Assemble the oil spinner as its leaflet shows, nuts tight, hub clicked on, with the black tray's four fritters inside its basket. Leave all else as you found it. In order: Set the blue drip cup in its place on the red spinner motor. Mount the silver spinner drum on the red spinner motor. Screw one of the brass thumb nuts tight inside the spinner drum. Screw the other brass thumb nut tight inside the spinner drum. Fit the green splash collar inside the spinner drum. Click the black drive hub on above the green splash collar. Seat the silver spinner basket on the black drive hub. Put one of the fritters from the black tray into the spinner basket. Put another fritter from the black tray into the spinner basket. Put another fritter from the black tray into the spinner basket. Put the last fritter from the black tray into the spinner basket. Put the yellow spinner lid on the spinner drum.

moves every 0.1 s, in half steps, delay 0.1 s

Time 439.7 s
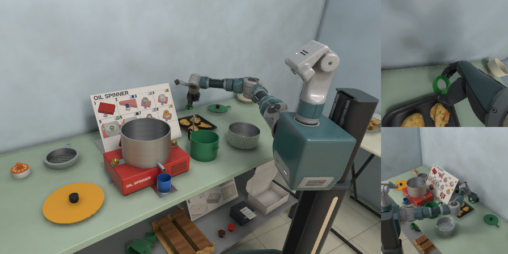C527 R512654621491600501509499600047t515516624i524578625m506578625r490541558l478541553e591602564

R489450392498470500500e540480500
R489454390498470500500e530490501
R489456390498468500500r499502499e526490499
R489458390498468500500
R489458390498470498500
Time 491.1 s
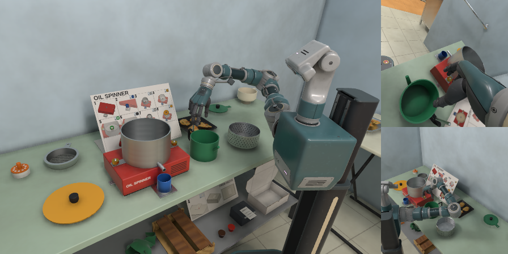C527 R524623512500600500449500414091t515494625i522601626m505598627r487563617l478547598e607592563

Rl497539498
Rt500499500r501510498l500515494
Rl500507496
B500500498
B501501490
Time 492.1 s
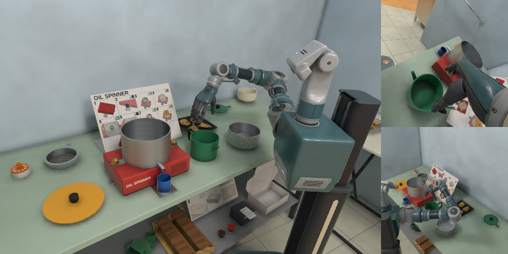C527 R531623520500600500440500420096t515488623i521605624m504606625r487606622l472605602e617592562

B504509426
B505510421
B505510417
B506511417
B505510418
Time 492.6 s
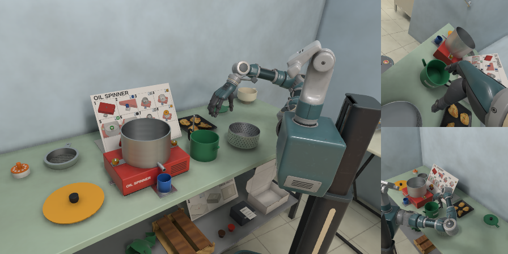C527 R554623535500600500421500439096t515488623i521605624m504606625r487606622l472605602e647592553

B505510422
B504509427
B504508435
B504507445
B503506456
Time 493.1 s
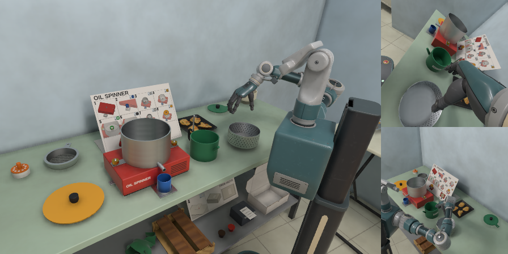C527 R578623543500600500408500461096t515488623i521605624m504606625r487606622l472605602e674592537

B502505467
B501503480
hold
hold
hold
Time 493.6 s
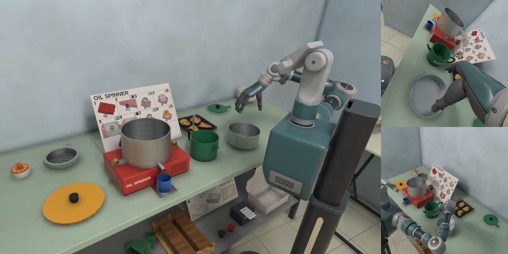C527 R586623545500600500405500469096t515488623i521605624m504606625r487606622l472605602e682592528

hold
hold
R500514500t500503501i500496501m500496500r500497500l500497502
R500532502t500505501i500498501m500499500r500496500
R502550504t500517504i500491503m500495501r500496500l500497502
R502562506500502500500t500502500i500499500m500497500
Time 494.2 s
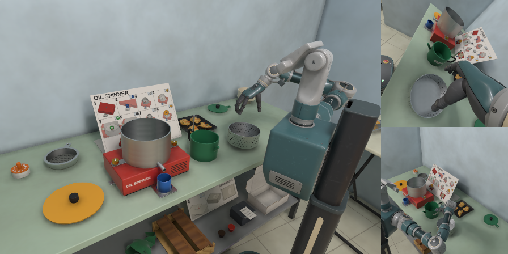C527 R586626545500600500405500469096t515490624i521602625m504604625r487604622l472602603e683592528

R502576508
R502584510
R502588508
R500586504t500499500
R500576500
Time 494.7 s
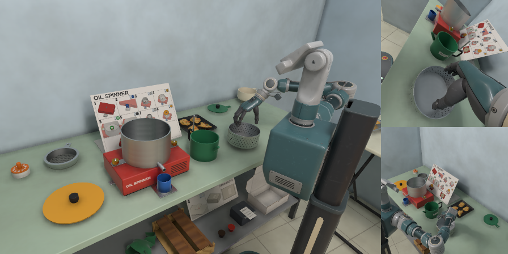C527 R587646548500600500405500470093t515493624i521601625m504601625r487602622l472601604e683591527

R500564498
R500546498
R500532498
R500516498
hold
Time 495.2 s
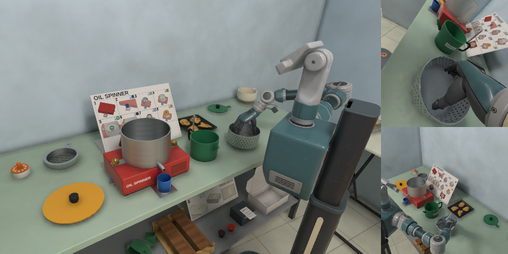C527 R587661548500600500405500470094t515492624i521601625m504601625r487602622l472601604e681592529

hold
hold
hold
R498500498
hold
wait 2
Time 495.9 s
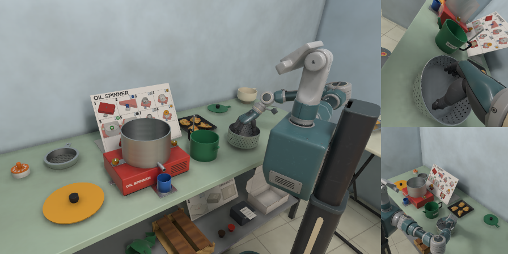C527 R586662548500600500405500470094t515492624i521601625m504601625r487602622l472601604e681592530

Rt498489496i501515494m500498500r499514496l500488505
Rt497480492i502515494r499516495l496488505
Rt498479491i502514494m500498500r499515494l496486505
Rt499486493i501513493r499511496l498490503
Rt499489493i501511494r499507497l501491502
Rt499489493i501511493r498509496
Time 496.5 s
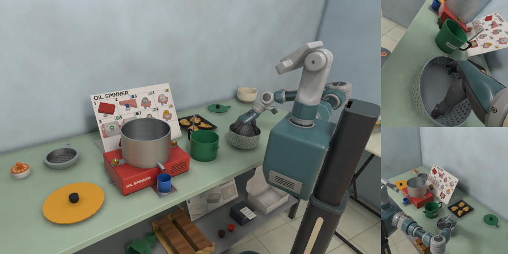C527 R586662548500600500405500470096t512478619i523618619m504599625r487617617l468586610e681592530

Rt499487492i501510494r497513492
R498498498t501486491i501507495r497514491l501498500
Ri501506496r496514491l501498500
Rt504485492i501508494r496514491l500498500
Rt505486493i502513491r495514491l500498500
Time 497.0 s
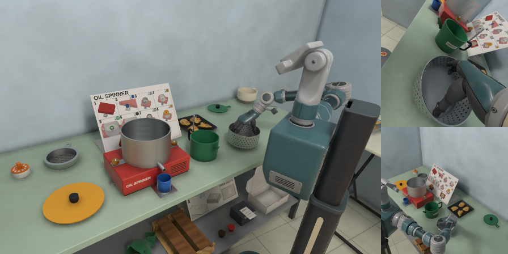C527 R586662548501600500405501470096t510481619i523620617m504599625r486620616l470579611e681592530

hold
hold
R500486498t505485492i501503498r500503499l501498499
R498470496t506484492i502503499r500505498
R496446496500502502500t506483491i503502499r501506497l501497499
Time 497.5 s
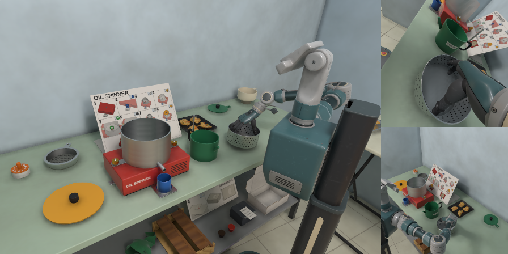C527 R587661548501600500405501470096t513484621i523624615m504599625r485623615l470576611e681592530

R494428494r500511494l501496499
R483410489500504500500i502507495r498513491l501495499
R471402481t500485492i501510493r496512492
R453402472500504500500
R440406465498504500500
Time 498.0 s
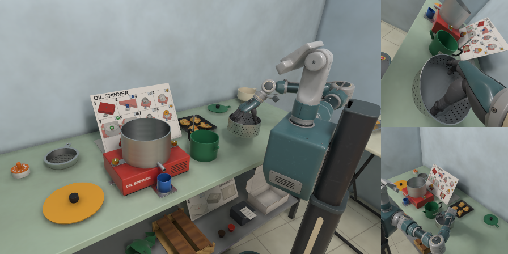C527 R583643547500600500404500472096t516482621i525623615m504599625r488621616l472570609e682591529

R428416455498504500500t502485492i499504497r498504498
R420424451500504500500t502483491i499504497r497505497
R414434448500504500500t503482490i498504497r496507495
R410440446500506500500t502483490i498504498r495511493e363560570
R407446444i499503498r496512492e352538556
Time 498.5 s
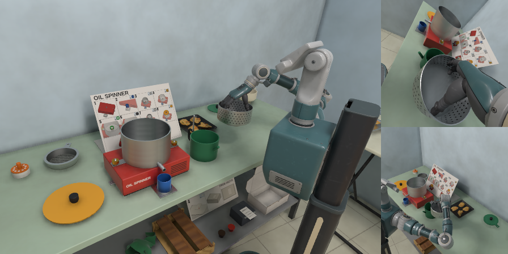C527 R565623536501600500403501475096t515481621i523622616m504599625r485620617l472570609e662606545

R405450442500504500500i501504497r498514491e352516542
R405458440500504500500
R403460440500504502500t503487494i503505498r502507496
R403462440500504502500t505488494i503502499r502511493
R403464440500504500500t506489495i503501500r502514491
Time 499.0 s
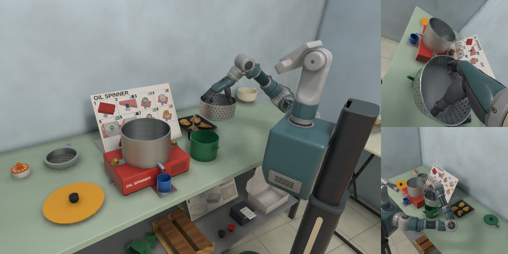C527 R541612522501600499402501479096t515481620i523622616m504599625r485620617l472570609e624611555

R403464440500504500500i502504498r500514491
R403464440500504502500t502488494i500504498r497514491
R403464440500504502500t501486493i498506496r493514491
R403464440500504502500
R403466440500504500500
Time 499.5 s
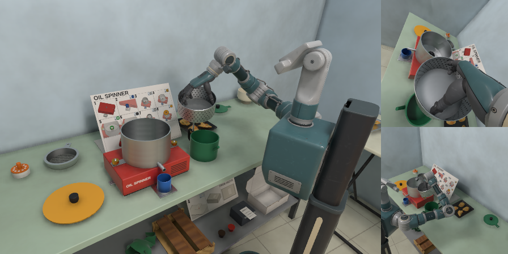C527 R516603508501600498401501483096t516483621i525624615m504599625r488622615l472570609e593604551

R403468440500504500500
R403472440500506502500
R401476438
R401482438500504502500e423464433
R401488440500504502500e431466431
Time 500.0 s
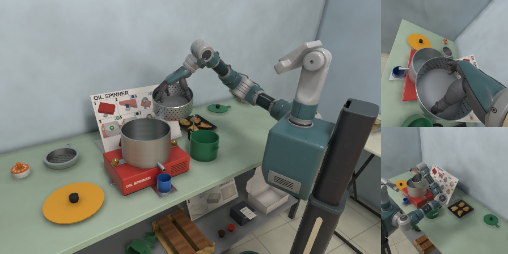C527 R491596493502600498401502487096t515484622i523625614m504599625r485623615l472570609e569594537

R405502444500504502500
R414518448500504502500
R436538463500504502500
R463550478
R486546491
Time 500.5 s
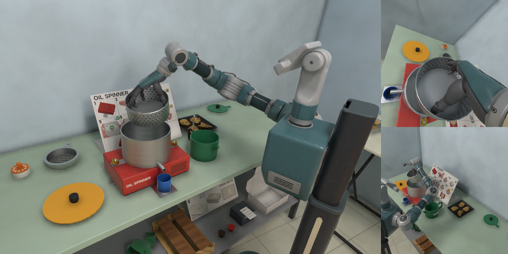C527 R469599480502600498400502490096t515484622i523626614m504599625r485623615l472570609e554590521

R498534496
R502518500
hold
hold
hold
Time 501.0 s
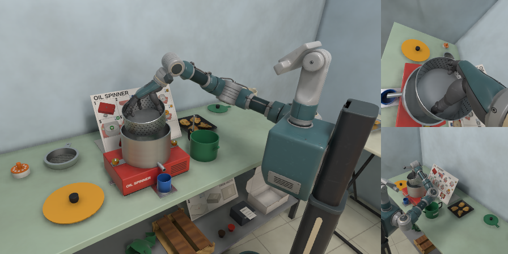C527 R467607479502600498400502491096t515484622i523626614m504599625r485623615l472570609e554595521

hold
hold
R502498496
R504498496
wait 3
R504504502486502501500
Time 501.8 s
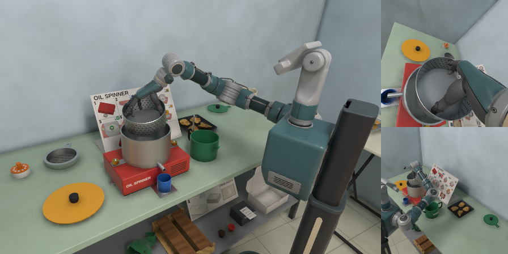C527 R467607479502600498400501491096t515484622i523626614m504599625r485623615l472570609e554595521

R506512504474502501500
R506522508468500501500
R506526504472500501500
R504542500482500501500
R502554498e513538513
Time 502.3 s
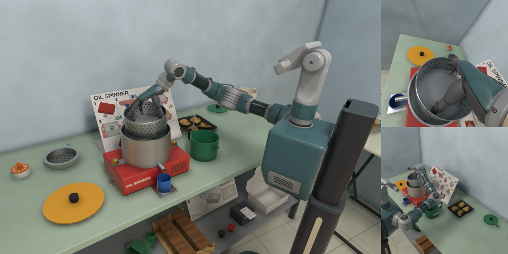C527 R468612480501597477400499492096t515484622i523626614m504599625r485623615l472570609e557604526

R502560496
R502552498
R502540496
R502528498
R500514498
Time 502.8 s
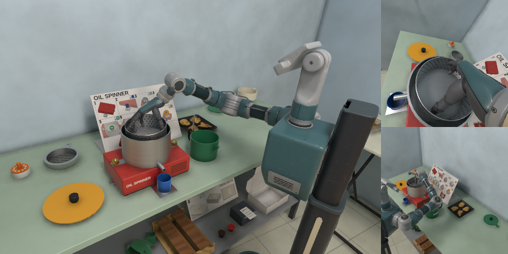C527 R468625480501597475400499491096t515484622i523626614m504599625r485623615l472570609e559612528

hold
hold
hold
R502504496492500502500
R500508498486500505500
R500508500488500505500
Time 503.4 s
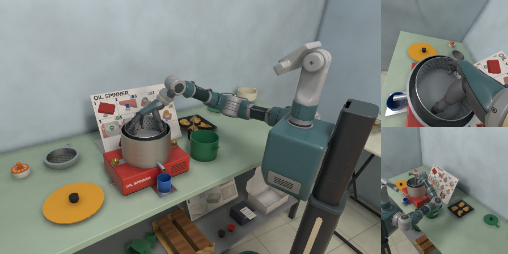C527 R468627479500596472400497492096t515484622i523626614m504599625r485623615l472570609e560615528

R500500498494500502500t503482490i502504497r502503498
R502498496t504482490i503506496r502505497
Rt504482490r503507496
Rt502482490i501506496r501511493
Rt500484490i499506495r499513491
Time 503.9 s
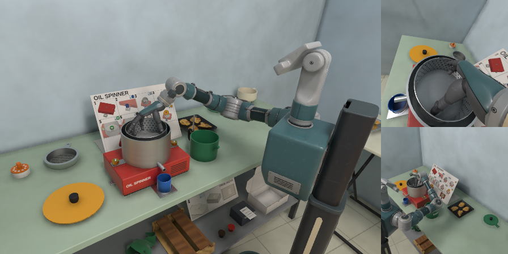C527 R468628479499595468400496492096t516482621i525623615m504599625r488621617l472570609e561618529

Rt499484491i497508494r497513492
R500502496
R500506496
R502510496
R502510498
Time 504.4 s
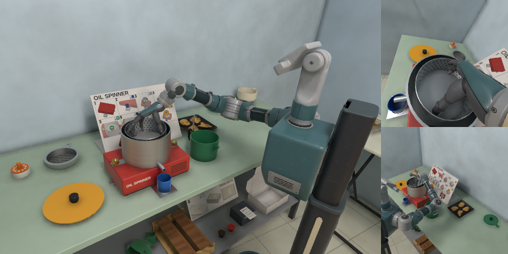C527 R468629479499595468400496492096t512484621i523625614m504599625r486623616l472570609e561618529

R500498498
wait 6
R502500498
hold
R502502496
R502502496500502500500
